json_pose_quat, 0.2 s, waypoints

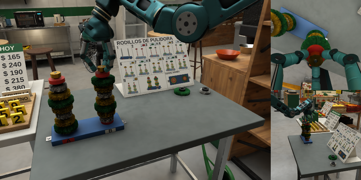R 644 61 247, 0 -1 -100, -54 -84 1, 33, tips 0 -26 152, 20 12 151, -21 12 151. Base. Camera 150 472 452, 58 -69 -42, -77 -64 -2
{"arm": {"position": [0.644, 0.061, 0.247], "rotation": [0.004, 0.960, -0.280, 0.001], "gripper": 0.033, "thumb": [0.000, -0.026, 0.152], "index": [0.020, 0.012, 0.151], "middle": [-0.021, 0.012, 0.151]}, "base": [0.000, 0.000, 0.000]}

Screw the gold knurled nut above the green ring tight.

{"arm": {"rotation": [0.000, 0.973, -0.230, -0.001], "gripper": 0.034, "index": [0.022, 0.012, 0.151], "middle": [-0.022, 0.012, 0.151]}}
